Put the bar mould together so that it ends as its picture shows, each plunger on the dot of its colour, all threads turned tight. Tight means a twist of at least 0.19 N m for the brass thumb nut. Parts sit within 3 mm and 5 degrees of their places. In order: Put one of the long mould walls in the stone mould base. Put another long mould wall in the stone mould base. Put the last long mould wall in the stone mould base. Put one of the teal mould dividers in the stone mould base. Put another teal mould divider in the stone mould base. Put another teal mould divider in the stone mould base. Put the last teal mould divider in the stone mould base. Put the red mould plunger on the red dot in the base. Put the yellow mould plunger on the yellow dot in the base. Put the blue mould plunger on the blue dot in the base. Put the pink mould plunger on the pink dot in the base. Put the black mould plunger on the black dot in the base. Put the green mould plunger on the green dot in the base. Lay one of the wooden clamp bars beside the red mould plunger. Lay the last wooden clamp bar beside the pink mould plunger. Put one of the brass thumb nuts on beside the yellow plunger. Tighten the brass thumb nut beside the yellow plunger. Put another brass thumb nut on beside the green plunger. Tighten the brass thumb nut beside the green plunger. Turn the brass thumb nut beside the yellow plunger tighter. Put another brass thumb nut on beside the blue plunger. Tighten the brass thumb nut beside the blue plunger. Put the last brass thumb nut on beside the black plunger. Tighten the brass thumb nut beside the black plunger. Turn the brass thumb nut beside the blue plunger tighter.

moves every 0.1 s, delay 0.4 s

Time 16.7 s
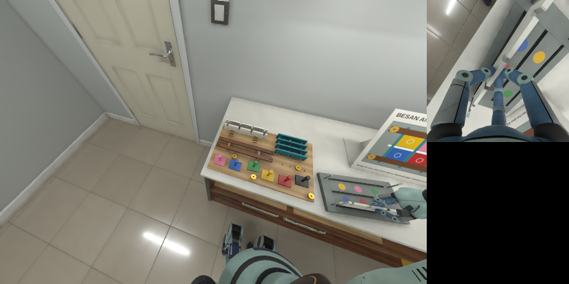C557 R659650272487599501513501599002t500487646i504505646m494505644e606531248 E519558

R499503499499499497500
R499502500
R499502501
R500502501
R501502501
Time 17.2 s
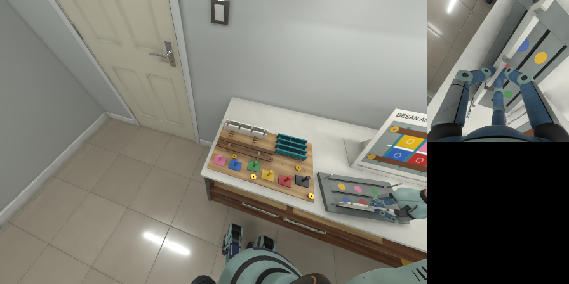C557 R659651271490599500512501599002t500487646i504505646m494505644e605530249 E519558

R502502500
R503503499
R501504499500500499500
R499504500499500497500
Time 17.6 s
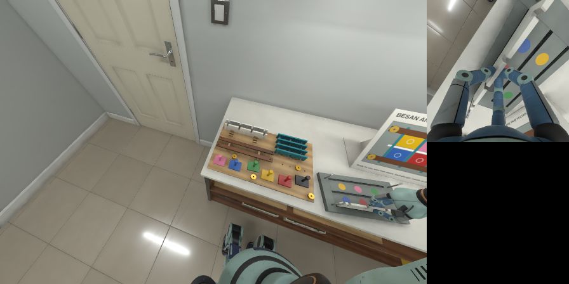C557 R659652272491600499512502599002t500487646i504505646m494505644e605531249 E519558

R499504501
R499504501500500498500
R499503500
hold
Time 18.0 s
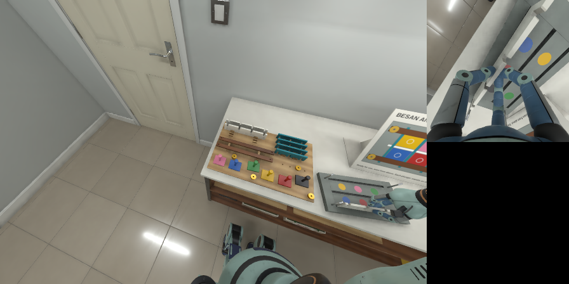C557 R659653272492600499513502599002t500487646i504505646m494505644e606531250 E519558

hold
Rt500517491i481487485m517489488
R500501500t500506497i493495495m506496496
R500499500t500499500i501500500m499500500
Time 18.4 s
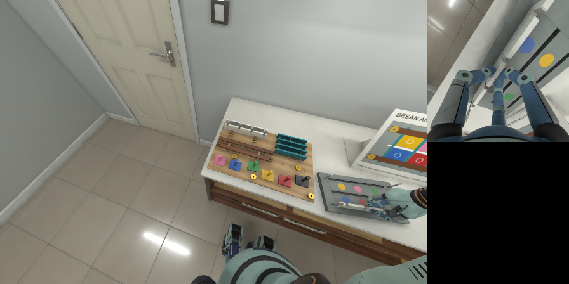C557 R659654272495600499513502599002t500487646i504505646m494505644e605531250 E519558

R500496500t500497500i502501500m498502500
R499485500t500496500i504502500m496502500
R497473502t500495500i509504500m495502501
R487464511i509503500m494502502
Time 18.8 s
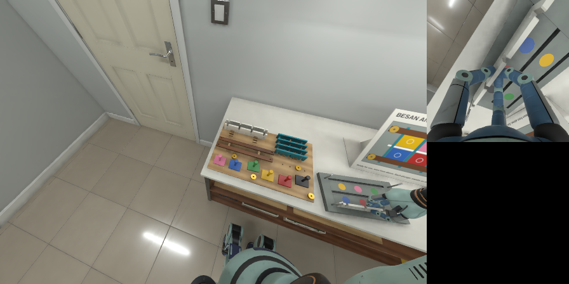C557 R659654272495600499513502599005t500485646i505506646m493506644e605531250 E519558

R475462522500501500500t500499500m495502502
R463474533500502500500t500501500
R456490539500502500500i502500501m497501501
R453499541500502500500t500501500
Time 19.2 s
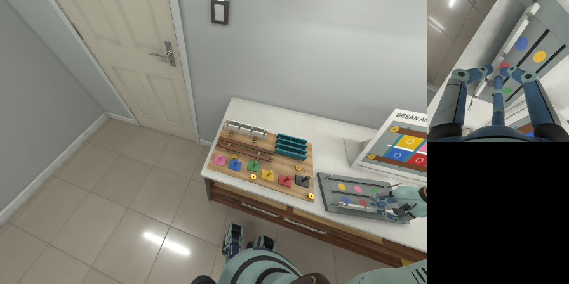C557 R657644274495600499513502599018t500480647i513509646m488508645e599526248 E519558

R452500543500502500500
R451500543501503500500
R452501541501503500500
R452500542501502500500
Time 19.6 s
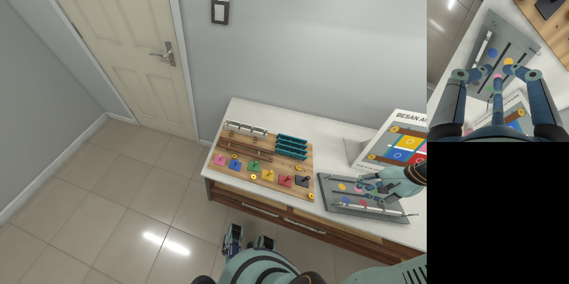C557 R639637289496600499516502599022t500481647i516509647m484509646e587520251 E519558

R453500542501502500500
R452500542501503500500
R453501542
R452501543501502500500
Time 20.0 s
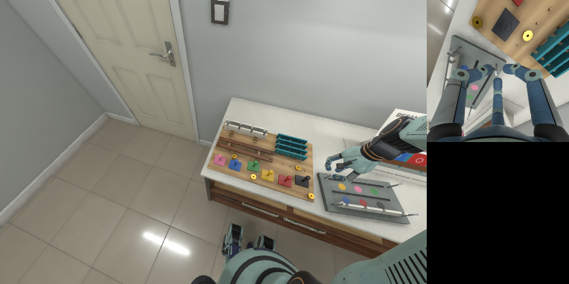C557 R618637307497600499519502598022t500481647i517509647m484509647e578519256 E519558

R452500542501503500500
R451500542
R453501541501502500500
R453501542501503500500
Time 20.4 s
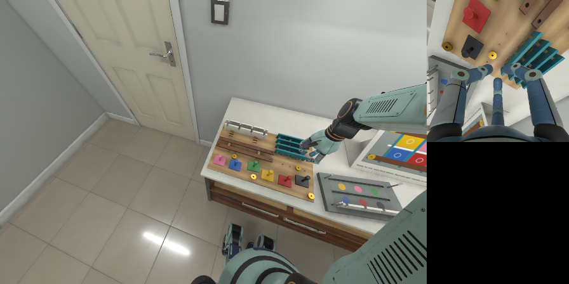C557 R597637324498600499523501597022t500481647i517509647m484509647e571521263 E519558

R451500543
R452500542501502500500
R453501541501503500500
R453503541
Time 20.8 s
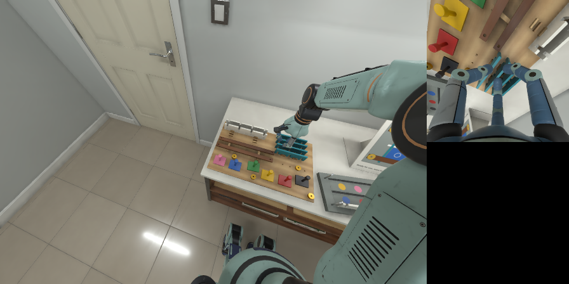C557 R576637342499600499527501596022t500481647i517509647m484509647e564526272 E519558

R455505540501502500500
R464514532501502500500
R476522521
R489523510
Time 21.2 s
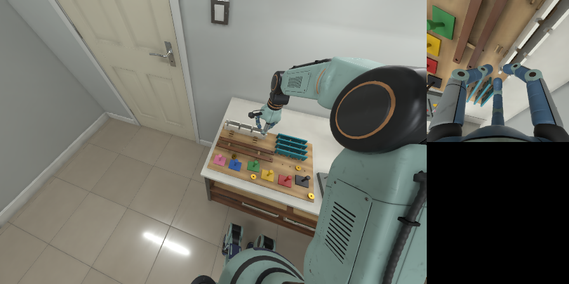C557 R555637360500600499530501595022t500481647i517509647m484509647e556535283 E519558

R497518503
R500509500
hold
hold
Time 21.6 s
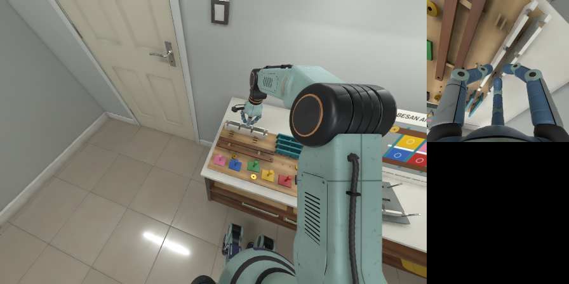C557 R544645369500600500532500595022t500481647i517509647m484509647e550546291 E519558

hold
hold
R500508500
R500516500
R500518500
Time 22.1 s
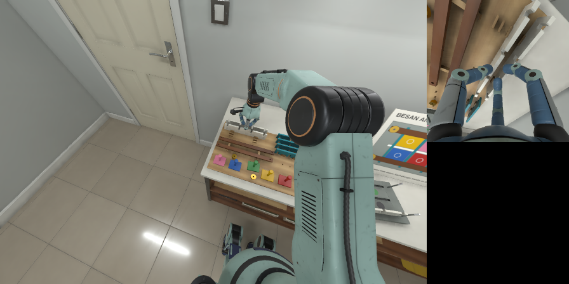C557 R544647369500600500531500595022t500481647i517509647m484509647e550547292 E519558

R500514500
R500508500
R500503500
hold
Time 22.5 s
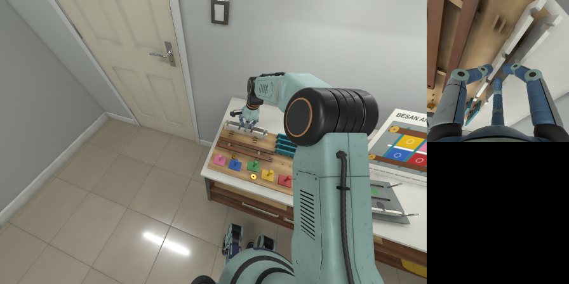C557 R544652369500600500531500595022t500481647i517509647m484509647e550549293 E519558

hold
hold
hold
Rt500505500i495497500m504498500
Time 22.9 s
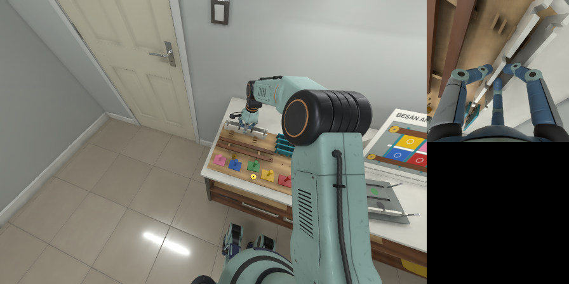C557 R544655369500600500531500595022t500481647i517509647m484509647e550550294 E519558

hold
Rt500505500i495497500m505497500
Rt500505500i494497499m505497500
Rt500500499i494497499m505497500
Rt500499499i494496499m500500499
Ri495496499m499500499
Ri495496499
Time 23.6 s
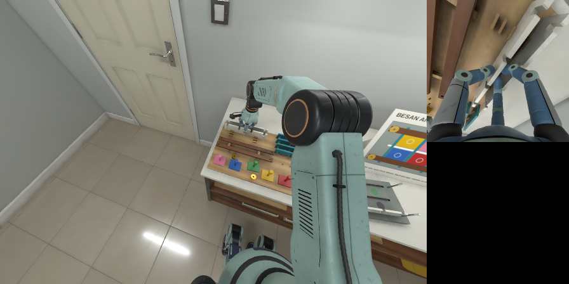C557 R544655369500600500531500595013t500485647i512507647m488507647e550550294 E519558

Rt500509496i490493493m512493494
Rt500518491i480487484m523487486
Rt500524486i474484476m528484479
Ri475485478m525485480
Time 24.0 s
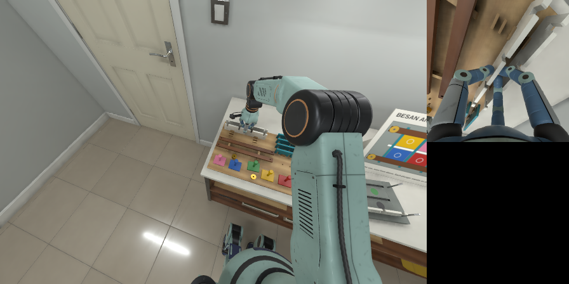C557 R544655369500600500531500595010t500484647i507505647m489507646e550550294 E519558

R500492500i475485478
R500477500
R502461499
R506447496
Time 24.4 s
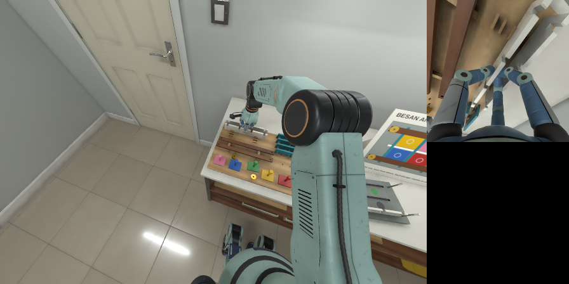C557 R544655369500600500531500595002t500486646i505504646m494504644e550550294 E519558

R519449487
R535466474499499501500
R548483465499498501500
R553493462500497501500
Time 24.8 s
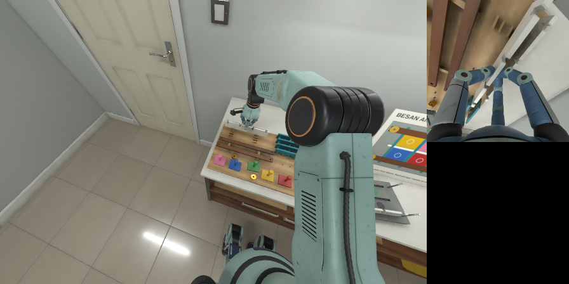C557 R544642369500600500531500595002t500486646i505504646m494504644e551542289 E519558

R553499461500497500500
R555500460499498500500
R555500460499498500500
R555500460499497500500
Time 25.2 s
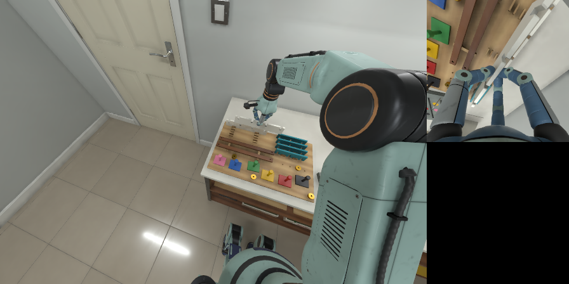C557 R560630358499600501529500596002t500486646i505504646m494504644e559530277 E519558

R555500460
R555500461500498500500
R553500461500497500500
R554500461499497500500
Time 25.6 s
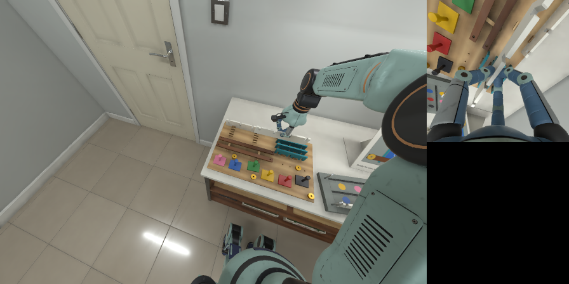C557 R584630341498600501526500597002t500486646i505504646m494504644e567523267 E519558

R555499461499498500500
R555500460499498500500
R554500460499498500500
R554500461499498500500
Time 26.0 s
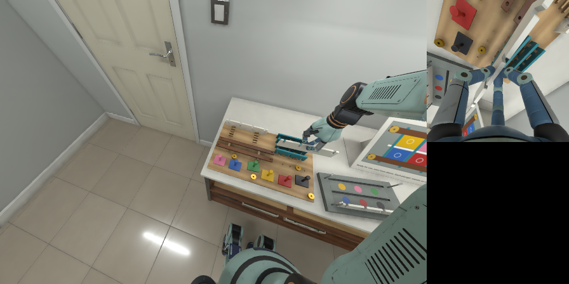C557 R607630324497600501522499598002t500486646i505504646m494504644e575520259 E519558

R554500461500498500500
R555500461500497500500
R552507462
R547518465499498499500
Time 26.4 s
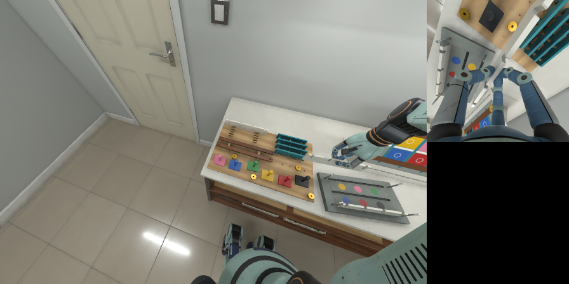C557 R631629308495600501519500598002t500486646i505504646m494504644e584520255 E519558

R536530474
R520539486
R507538496
R501528500
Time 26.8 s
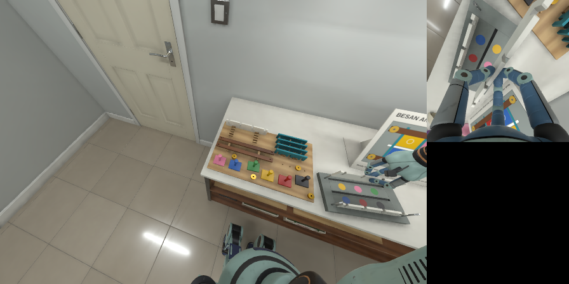C557 R654631291494600501516500599002t500486646i505504646m494504644e596525252 E519558

R499516501
hold
R500501500
hold
